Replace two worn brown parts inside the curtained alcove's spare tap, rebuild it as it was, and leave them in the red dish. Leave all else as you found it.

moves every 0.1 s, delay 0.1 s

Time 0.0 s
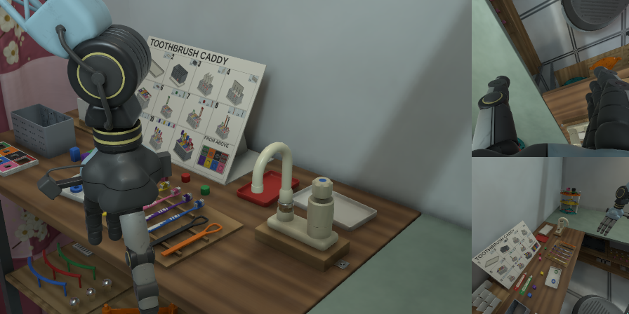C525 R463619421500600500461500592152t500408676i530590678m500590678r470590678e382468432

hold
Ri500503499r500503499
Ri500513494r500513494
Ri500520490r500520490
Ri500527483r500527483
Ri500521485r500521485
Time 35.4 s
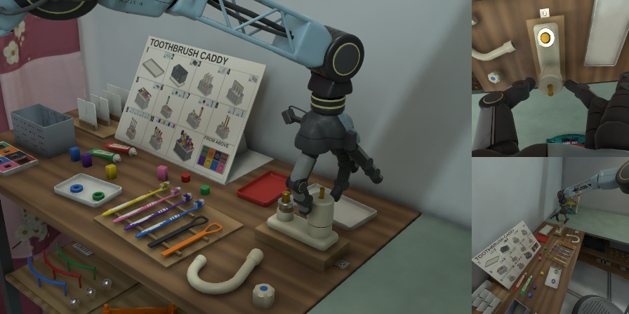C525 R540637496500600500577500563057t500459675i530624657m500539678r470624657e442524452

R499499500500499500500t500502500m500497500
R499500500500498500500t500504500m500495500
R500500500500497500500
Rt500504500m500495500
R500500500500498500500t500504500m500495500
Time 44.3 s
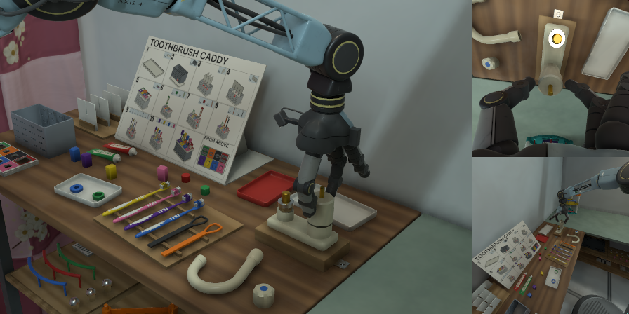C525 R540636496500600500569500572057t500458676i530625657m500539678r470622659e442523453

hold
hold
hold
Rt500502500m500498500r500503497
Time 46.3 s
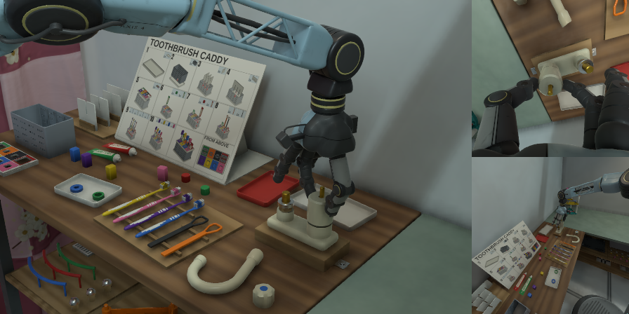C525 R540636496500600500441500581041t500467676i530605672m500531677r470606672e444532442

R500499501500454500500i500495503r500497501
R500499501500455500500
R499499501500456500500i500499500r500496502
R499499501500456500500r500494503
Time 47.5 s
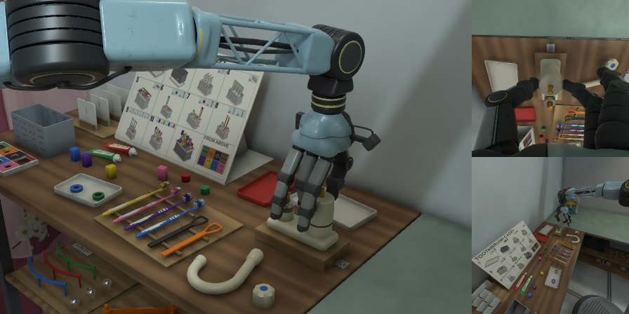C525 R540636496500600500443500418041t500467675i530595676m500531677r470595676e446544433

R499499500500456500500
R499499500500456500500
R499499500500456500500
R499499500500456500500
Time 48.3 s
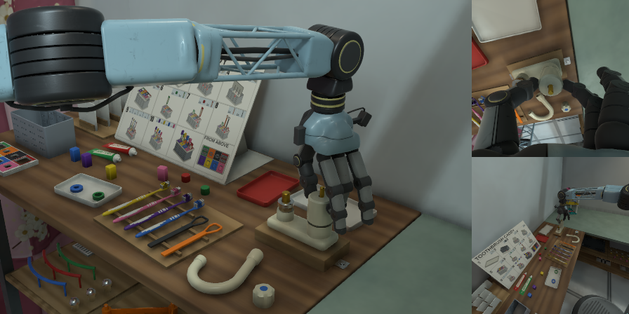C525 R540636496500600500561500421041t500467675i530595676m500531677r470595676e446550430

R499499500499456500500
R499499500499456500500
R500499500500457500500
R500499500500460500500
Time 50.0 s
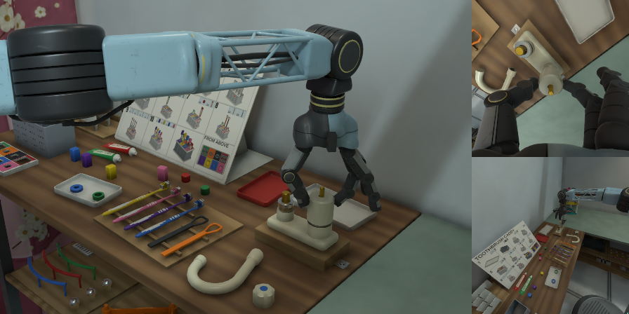C525 R540636496500600500600500504043t500466676i530595676m500532678r470595676e447554429

Rm500500499
R500500500500502500500t500500499m500500499
R500500500500504500500t500500499m500500499
R499499500500515500500t500496500i500502499m500504500r500502499
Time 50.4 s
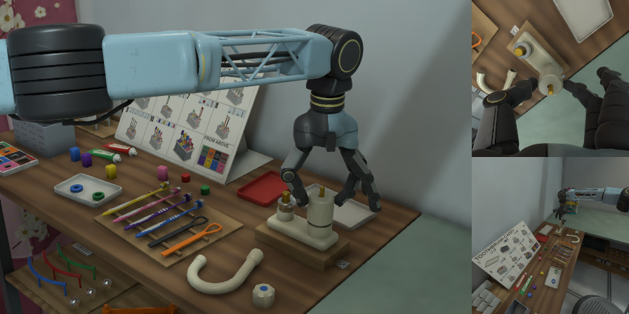C525 R540636496500600500600500500047t500464675i530595676m500534678r470595676e447554429

R499499500500527500500t500494500i500514493m500506500r500515492
R500500500500536500500t500494500i500517491r500520489
R500500501500541500500t500497500i500520488m500502500r500520488
R500500500500544500500i500517488r500515489
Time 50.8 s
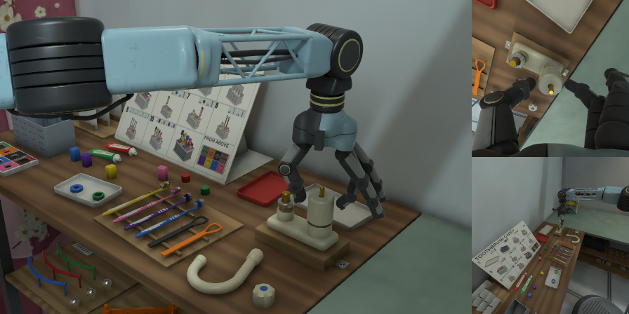C525 R540636496500600500589500455057t500459675i530612667m500539678r470614666e446551430

R500499500501544500500i500512491r500510492
R500500500501544500500i500507494
R500500500500544500500r500505496
R500500501500544500500
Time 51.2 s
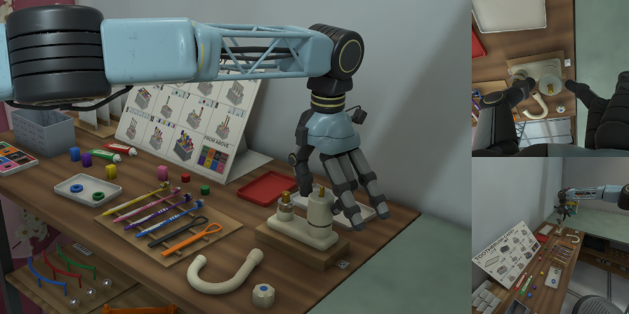C525 R540636496500600500545500411057t500459675i530624658m500539678r470623659e446548431

R500499500500543499500
R500499500500543499500r500502498
R499499500500544500500
R500500501500544500500
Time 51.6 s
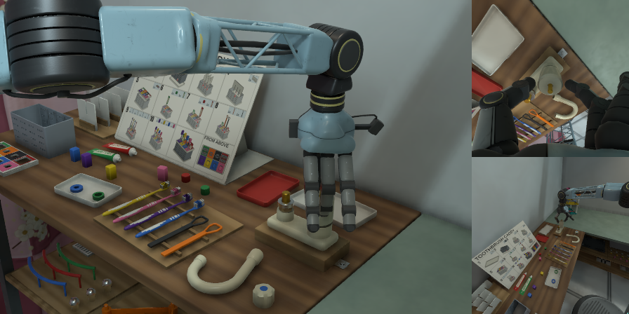C525 R540635496500600500484500401057t500459675i530624657m500539678r470623659e446545432

R500500500500544500500e499489507
R500500500500543500500
R500500500500543500500
R500500500500544500500
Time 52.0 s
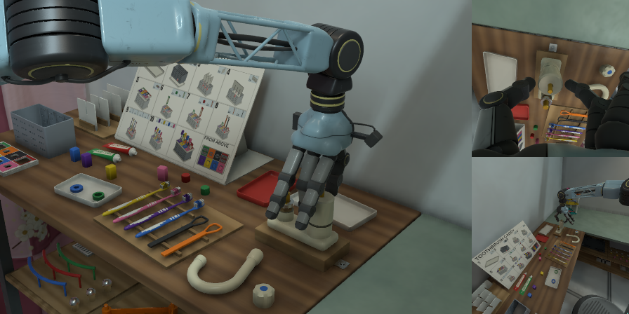C525 R540636496500600500429500430057t500459675i530624657m500539678r470623659e445541435

R500499500500544500500
R499499500500544500500
R500500500500543500500
R500500499500543500500
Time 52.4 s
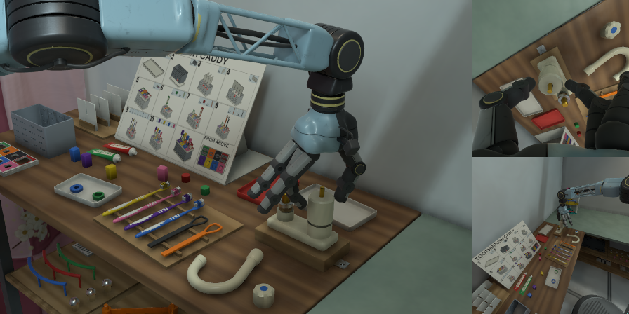C525 R540636496500600500401500485057t500459675i530624657m500539678r470623659e445537437

R500499500500544500500
R500499500500545499500
R500499500500545499500
R499500500500545500500
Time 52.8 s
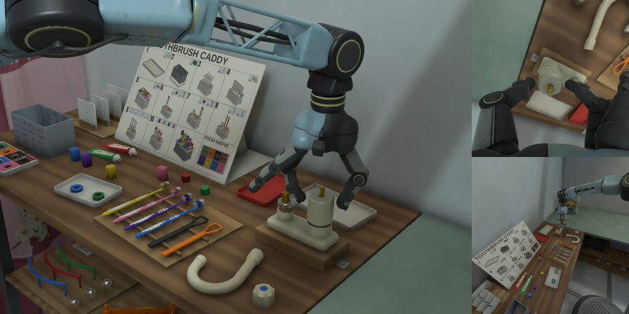C525 R540635496500600500412500548057t500459675i530624657m500539678r470623659e444533440

R500500500500545500500
R500500500500545500500
R500499500500546500500
R500500500501546500500
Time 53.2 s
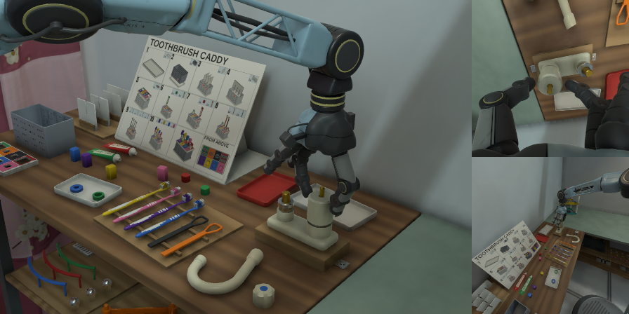C525 R540636496500600500459500591057t500459675i530624657m500539678r470623659e444529444

R500500500500545500500
R499499500500545500500
R499499501500545500500
R500500500500546500500
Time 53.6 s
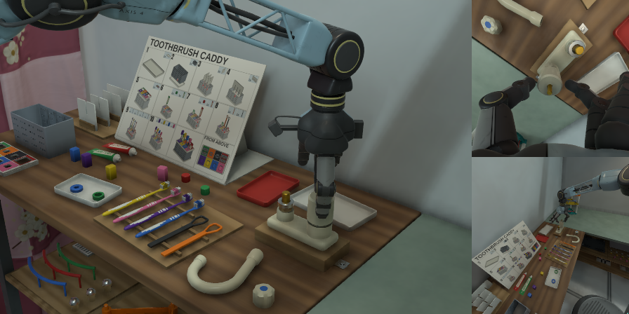C525 R540636496500600500523500597057t500459675i530624657m500539678r470623659e443525449

R500500500500545500500
R500500500500540499500
R500499500500533499500
R500499500500520500500
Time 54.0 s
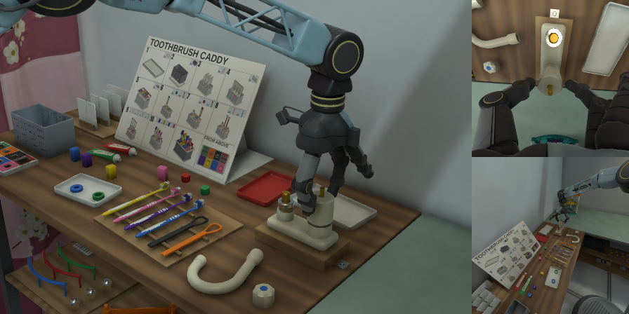C525 R540636496500600500573500569057t500459675i530624657m500539678r470623659e442522453

R500500500
R500501499500501500500
hold
hold
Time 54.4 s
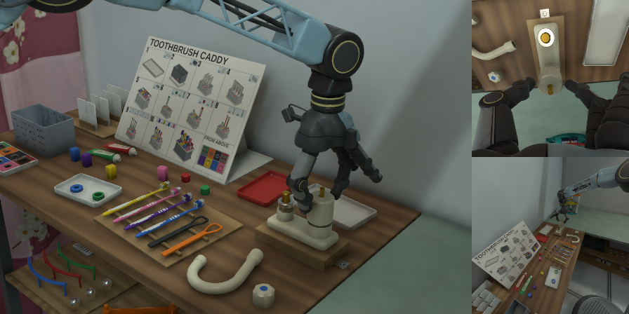C525 R540636496500600500577500563057t500459675i530624657m500539678r470623659e442522454

R499500500500499500500t500501500m500499500r500502498
R499500500500498500500t500504500m500496500
R500500500500497500500
R500500500t500504500m500496500
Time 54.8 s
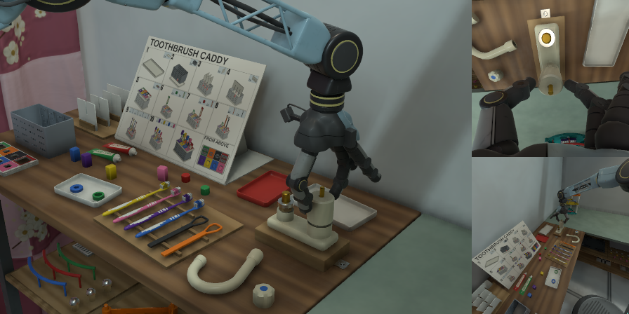C525 R540636496500600500576500565052t500461675i530624657m500536678r470622660e442522454

R500500500500498500500t500504500m500496500
R500499500500496500500t500504500m500496500
R500500500500485500500t500504500m500496500
R500500500500473500500t500505499i500499501m500491498r500502498
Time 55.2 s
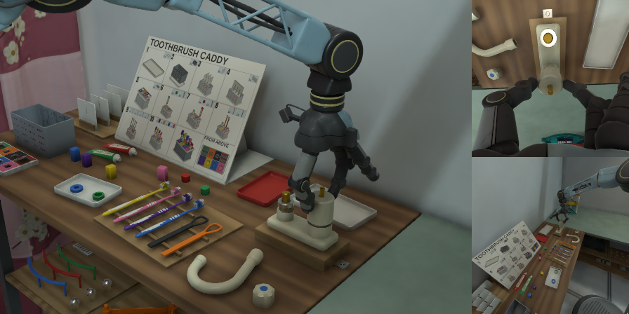C525 R540636496500600500569500572046t500464676i530624657m500533678r470622660e442522453

R500500500500463500500t500518495i500494505m500473491r500499501
R500499500500457500500t500529490i500493506m500457481r500496504
R500499500500455500500t500532488i500492506m500454478r500493506
R500499500500455500500t500534487i500492506m500453477r500492506
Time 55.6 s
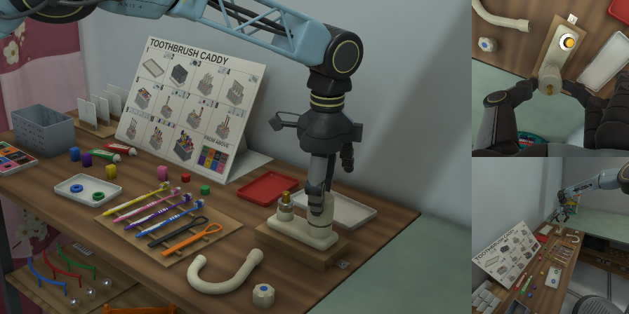C525 R540636496500600500518500598041t500466675i530618663m500531677r470617663e443525448

R500499500500454500500i500492506r500492506
R500499500500454500500i500492505r500493505
R500499500499454500500i500492505r500494504
R500499501499455500500i500492505
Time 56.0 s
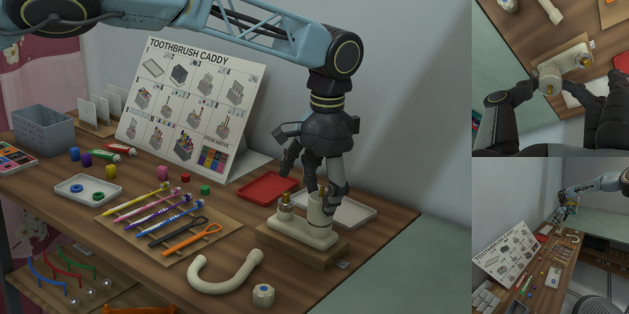C525 R540636496500600500454500589041t500466675i530608669m500531677r470609670e443529444

R500499501500455500500i500492505
R500499501500454501500i500492504r500497502e503515489
R500499501500454500500
R500499501500455500500i500495502
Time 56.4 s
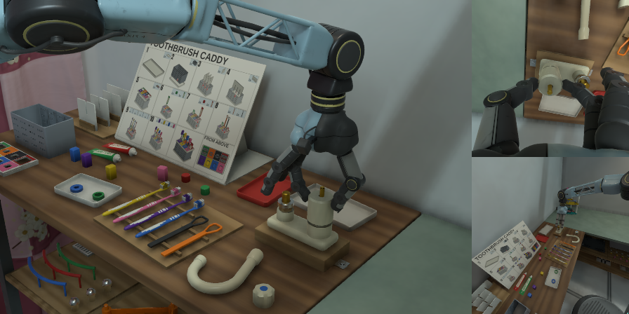C525 R540636496500600500410500543041t500467675i530598675m500531677r470605672e444534439

R500499501500455500500
R500499501500455500500i500497501r500501499
R499499501500456500500
R499499501500456500500r500500499
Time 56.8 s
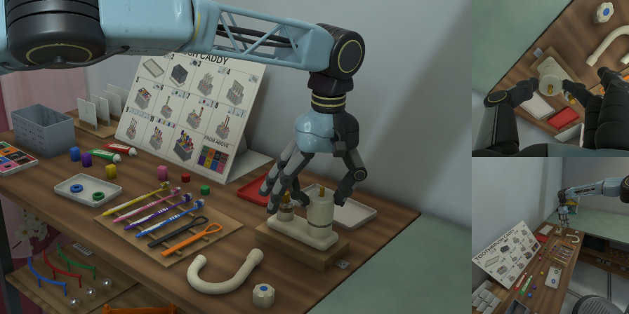C525 R540636496500600500402500480041t500466675i530595676m500531677r470605672e445538436

R499499501500456500500r500497501
R499499501500456500500r500495502
R499499501500457500500r500494503
R499499501500456500500r500493503
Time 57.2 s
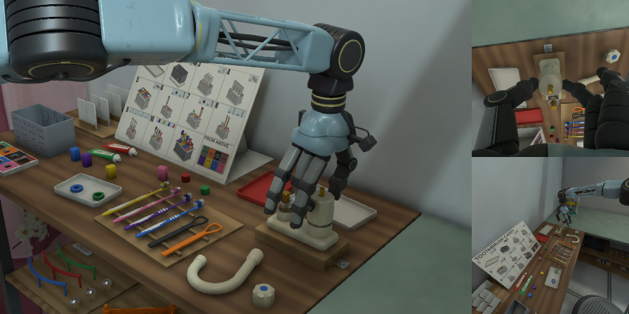C525 R540635496500600500432500426041t500467675i530594676m500531677r470600674e445542434

R499499501500456500500
R499499501500456500500
R499499501500456500500
R499499501500456500500
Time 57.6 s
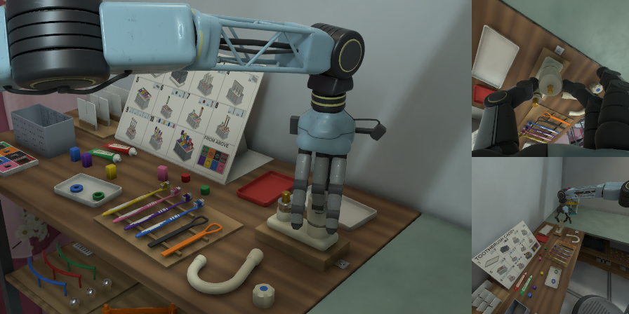C525 R541635496500600500489500401041t500467675i530594676m500531677r470595676e446545432

R499499501500456500500
R499499501500456500500
R499499500500456500500
R499499500500456500500
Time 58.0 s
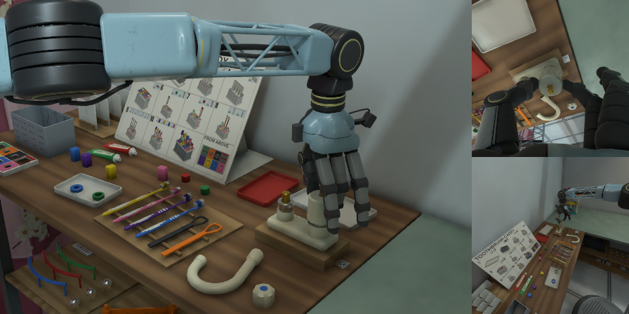C525 R541635496500600500550500413041t500467675i530594676m500531677r470595676e446548431

R499499500499456500500
R499499500499457500500
R499500500500457501500
R499501500500457501500
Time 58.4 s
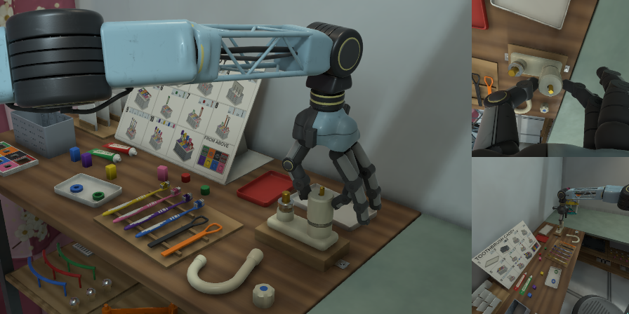C525 R540635496500600500591500459041t500467675i530594676m500531677r470595676e446551430

R500500500500460500500
R500499500500467500500
R500498500500480500500
R500497500
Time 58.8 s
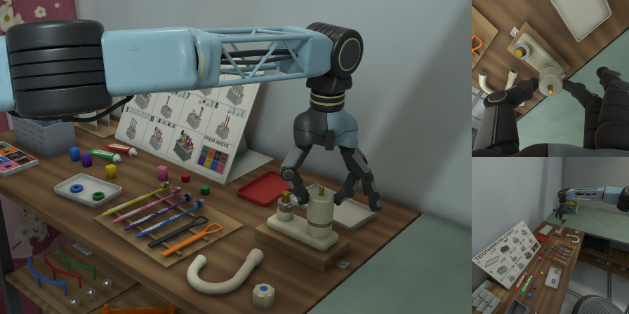C525 R540635496500600500600500504041t500467675i530594676m500531677r470595676e446553429

R499495500
R499494500
R500495500
hold
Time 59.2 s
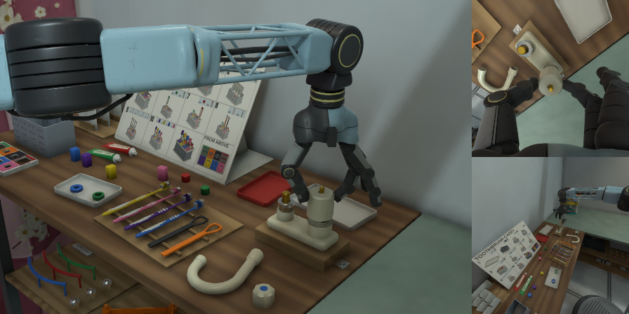C525 R540633496500600500600500505041t500467675i530594676m500531677r470595676e446552429

R500498500
hold
hold
hold
R500488500
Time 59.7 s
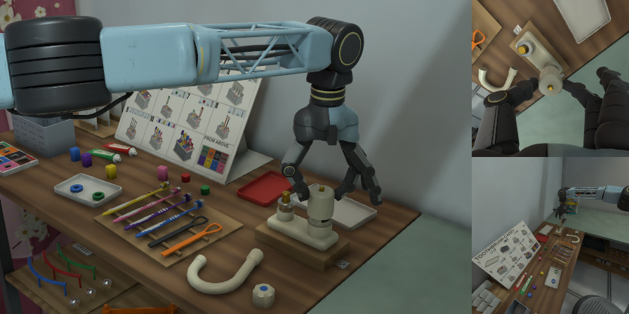C525 R540633496500600500600500505041t500467675i530594676m500531677r470595676e446552429

R500476500
R500464500
R498462499500501500500
R491465492500510500500e493482491
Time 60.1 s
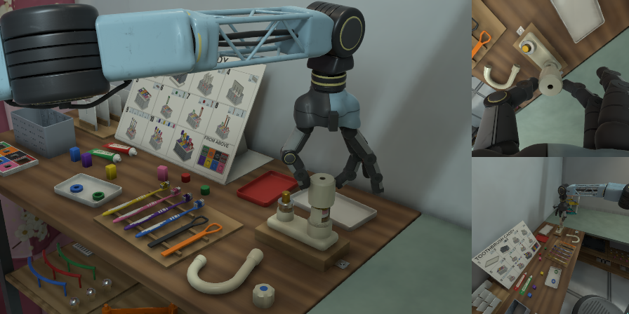C525 R540622496500600500600500505041t500467675i530594676m500531677r470595676e445545429

R483472484500519500500
R477492477500525501500
R476511476500527501500
R478526479500529501500
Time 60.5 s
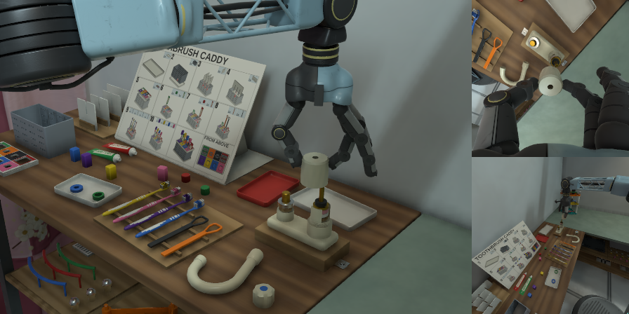C525 R533615489500600500597500477041t500467675i530594676m500531677r470595676e439539419

R483529483500529500500
R486530487500528500500
R488531489501528500500
R490533490501529500500
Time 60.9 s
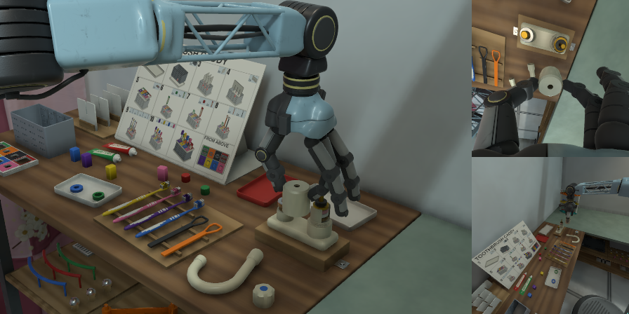C525 R526627483500600499580499440041t500467675i530594676m500531677r470595676e436540411

R492536491500529500500
R494540495500528501500
R495543496500527500500
R496540497500522500500
